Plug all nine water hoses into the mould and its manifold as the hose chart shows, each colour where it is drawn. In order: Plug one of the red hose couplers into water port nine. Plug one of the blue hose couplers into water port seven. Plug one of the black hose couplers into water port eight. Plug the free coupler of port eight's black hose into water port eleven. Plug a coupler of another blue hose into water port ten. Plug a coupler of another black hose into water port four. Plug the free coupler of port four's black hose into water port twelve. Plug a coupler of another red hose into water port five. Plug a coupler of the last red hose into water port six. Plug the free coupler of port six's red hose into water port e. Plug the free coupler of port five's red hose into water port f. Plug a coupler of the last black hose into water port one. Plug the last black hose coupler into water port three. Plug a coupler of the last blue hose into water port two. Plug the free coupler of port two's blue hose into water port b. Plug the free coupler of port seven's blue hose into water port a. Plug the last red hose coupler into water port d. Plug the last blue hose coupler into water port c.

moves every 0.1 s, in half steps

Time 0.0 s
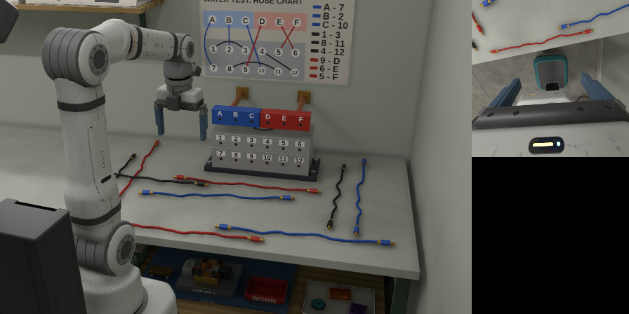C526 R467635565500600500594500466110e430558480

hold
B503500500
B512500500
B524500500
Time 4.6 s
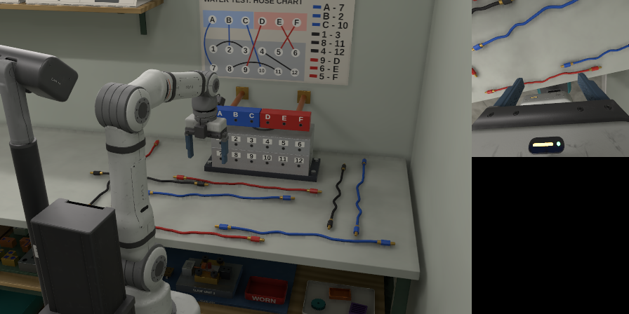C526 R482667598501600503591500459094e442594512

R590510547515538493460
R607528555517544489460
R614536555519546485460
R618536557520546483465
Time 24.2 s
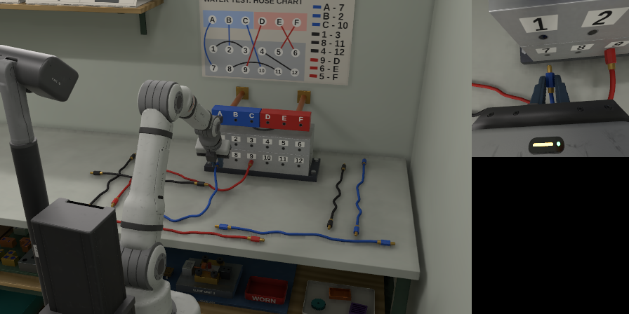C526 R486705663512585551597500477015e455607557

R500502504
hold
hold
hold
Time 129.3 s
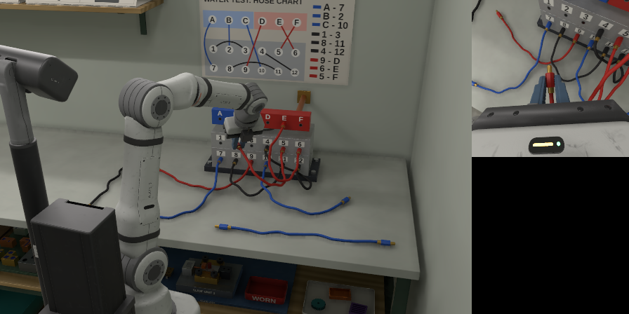C526 R503668620484585551595500530015e452596523

R620448501500540500500
R623458514499542498500
R625474529499542498500
R624490544500540500500
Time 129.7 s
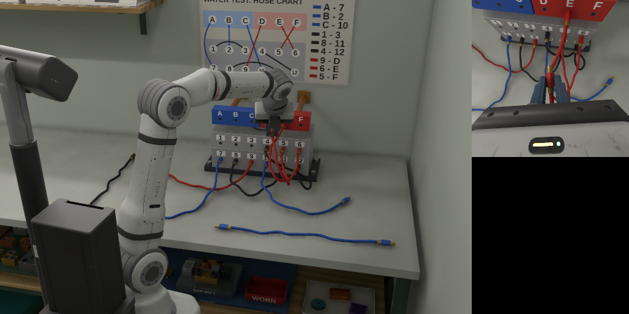C526 R533658623502585552600501496015e461598529

R610510565502534499500
R593526583501528497500
R566534588501518497500
R544538583502510499500
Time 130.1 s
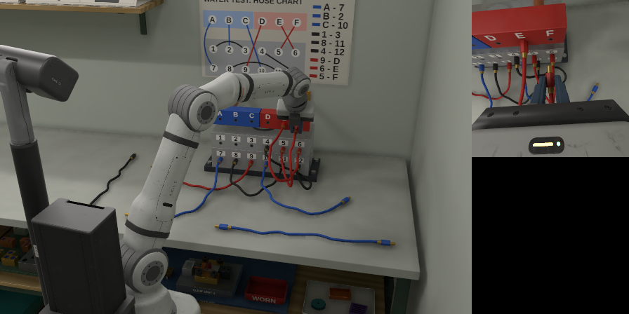C526 R552664639511585551598500478015e476606543

R522530564
R509522544
R502510522
hold
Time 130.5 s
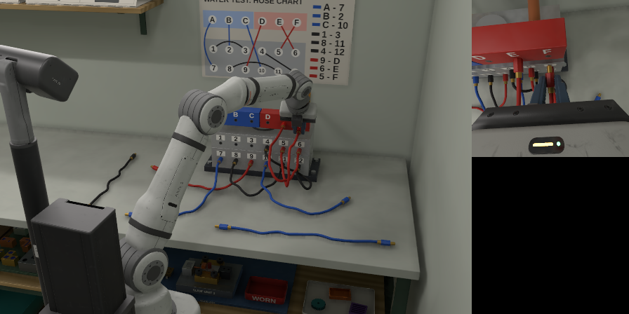C526 R554668647512585552597500477015e481612551

hold
hold
R502496511
R506494520
R504498521
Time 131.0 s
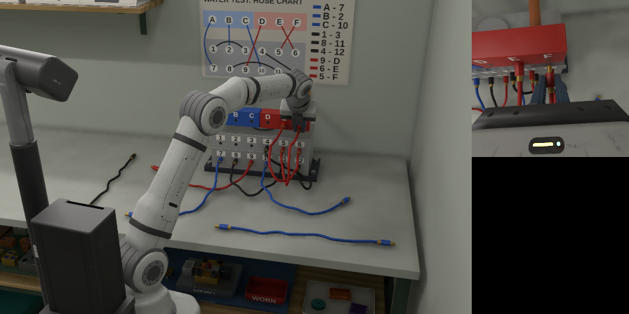C526 R554667649512585552597500477015e482613552

R504498517
R503498512
R503500512
R503498512
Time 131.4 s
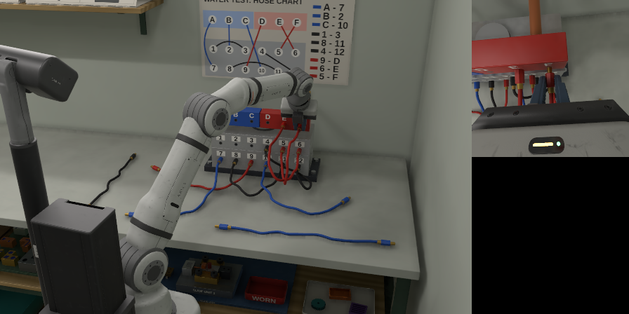C526 R555667652512585552597500477015e483615555

R504500514
R504500514
R503500512
hold
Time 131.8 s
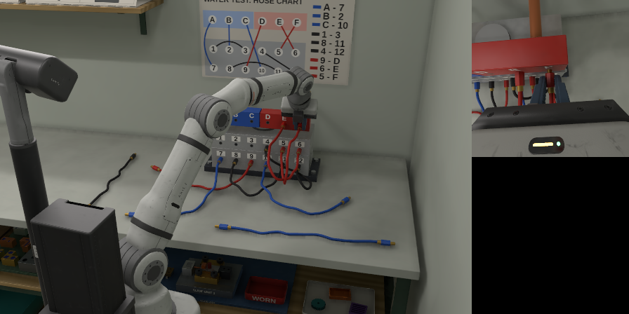C526 R555667653511585551597500478015e484616556

hold
R504500517
R506500525
R508500531
R508500535
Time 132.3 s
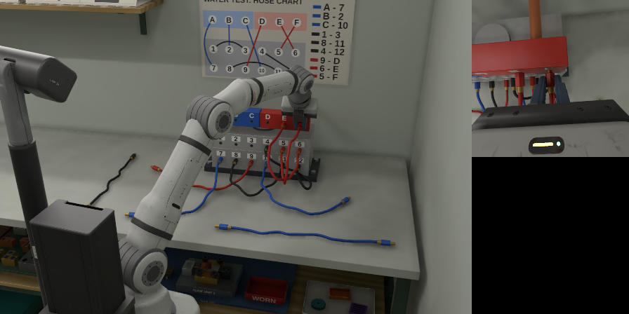C526 R556667653511586549597501478015e485618558

R508500538
R508500538
hold
R507500529
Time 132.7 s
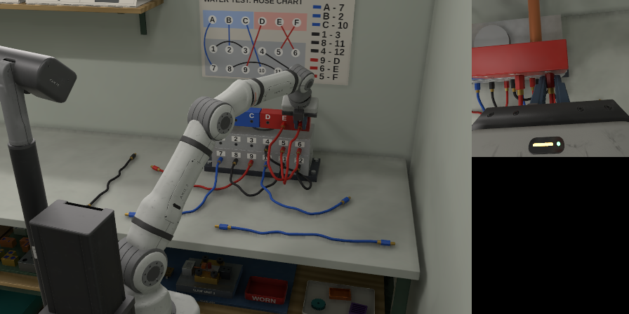C526 R556667654511587549597501477015e486619559

R505500518
R502500506507502496507
R500500500
R500500496
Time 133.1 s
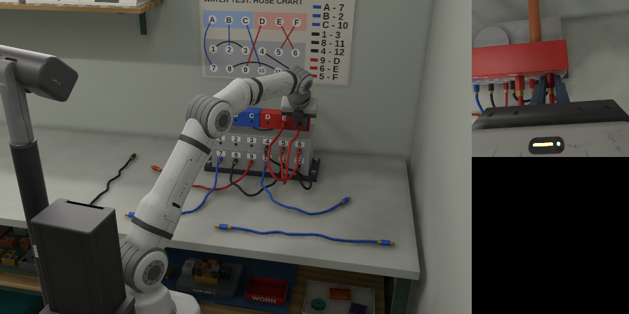C526 R556667655512585551597500477015e485617557

hold
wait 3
R500500496498500501520
R499500498
R500500500
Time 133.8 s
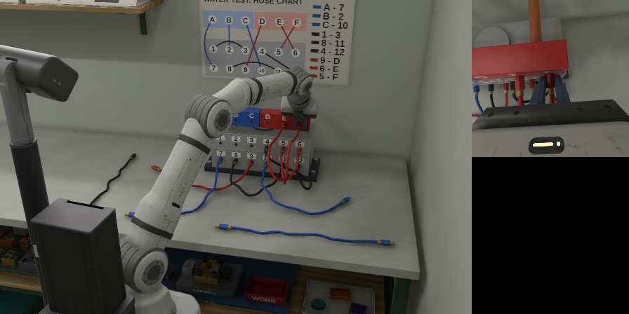C526 R556667655512585551597500477018e484617556

R499496498500500500500
R489480490
R473464480
R440462484
